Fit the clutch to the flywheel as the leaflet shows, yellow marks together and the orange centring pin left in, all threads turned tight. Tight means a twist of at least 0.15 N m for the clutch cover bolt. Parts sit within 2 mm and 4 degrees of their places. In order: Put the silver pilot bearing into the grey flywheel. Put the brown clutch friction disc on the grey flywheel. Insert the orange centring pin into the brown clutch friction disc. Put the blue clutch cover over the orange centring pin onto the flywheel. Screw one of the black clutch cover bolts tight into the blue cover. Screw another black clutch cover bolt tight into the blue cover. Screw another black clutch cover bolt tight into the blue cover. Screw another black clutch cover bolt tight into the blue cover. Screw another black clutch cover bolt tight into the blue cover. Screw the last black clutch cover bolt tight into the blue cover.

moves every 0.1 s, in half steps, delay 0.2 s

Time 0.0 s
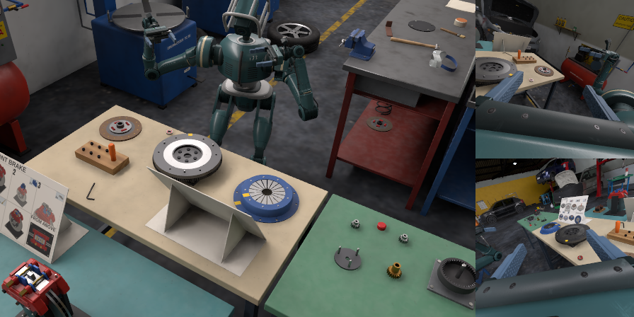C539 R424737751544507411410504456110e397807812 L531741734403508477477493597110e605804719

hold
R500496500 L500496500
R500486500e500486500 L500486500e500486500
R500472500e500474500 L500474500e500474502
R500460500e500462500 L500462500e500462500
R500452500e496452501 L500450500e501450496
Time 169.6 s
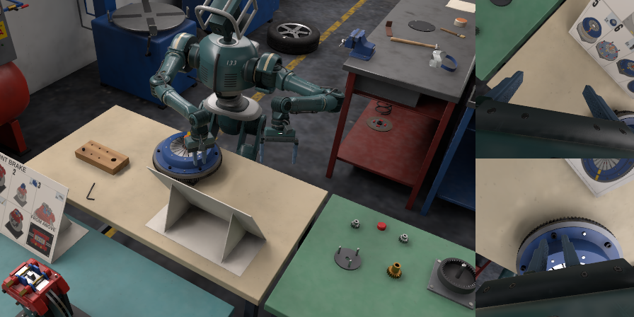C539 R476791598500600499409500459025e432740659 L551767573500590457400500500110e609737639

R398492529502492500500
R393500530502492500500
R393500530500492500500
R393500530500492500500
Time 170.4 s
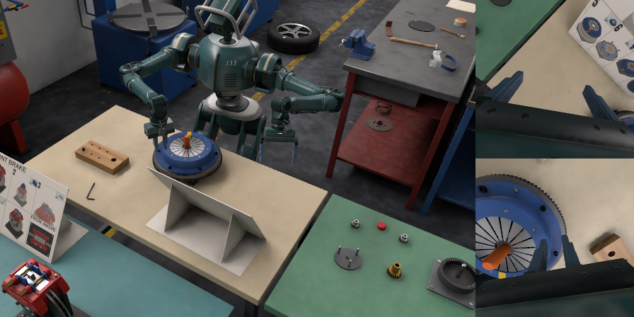C539 R434786610500600500414500449025e398738674 L551767573500590457400500500110e609737639

R396500528502490500500
R394500528502492500500
R393500530500492500500
R393500530500492500500
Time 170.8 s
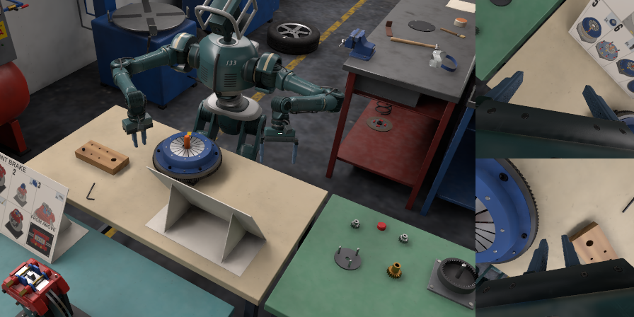C539 R411786616500600500418500443025e386738685 L551767573500590457400500500110e609737639

R393500530500492502500
R396500528500492502500
R396500528500492500500
R393500530500492500500
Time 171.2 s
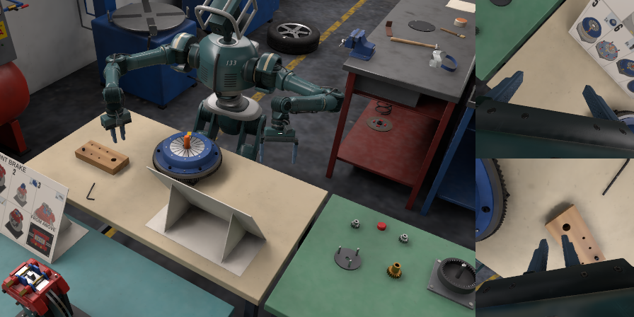C539 R389786622500600500421500438025e379738696 L551767573500590457400500500110e609737639

R393500530500492500500
R394500528500492502500
R398506527500492502500
R402520528500492502500
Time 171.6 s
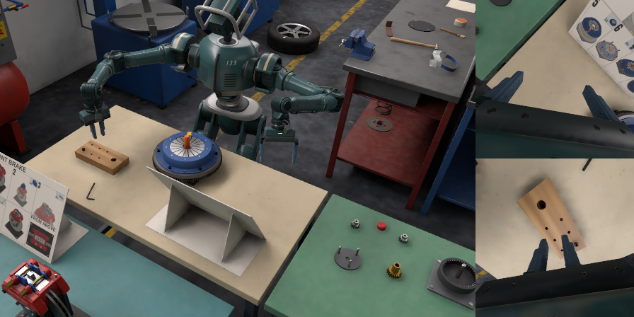C539 R366786628501600500425500434025e375738703 L551767573500590457400500500110e609737639

R417542524502494500500
R449568513502496500500
R481580503
R496568501
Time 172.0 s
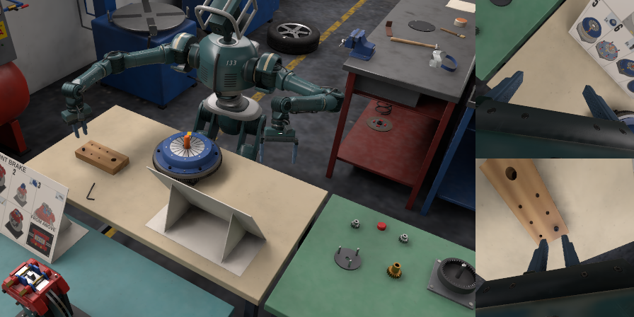C539 R348792633501600500428501430025e375739704 L550767573500590457400500500110e609737639

R500546500
R500520500
hold
hold
